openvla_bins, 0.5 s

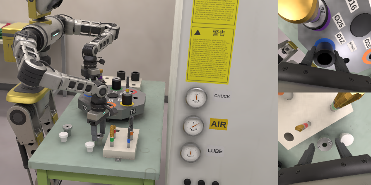R -174 181 1511, -4 93 36, -39 31 -87, 60. L -254 -19 1835, -5 93 36, 60 31 -74, 50. Base. Camera 767, 5 -93 -36

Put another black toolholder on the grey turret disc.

128 129 128 129 128 130 73 127 139 132 128 128 128 93 128 128 128
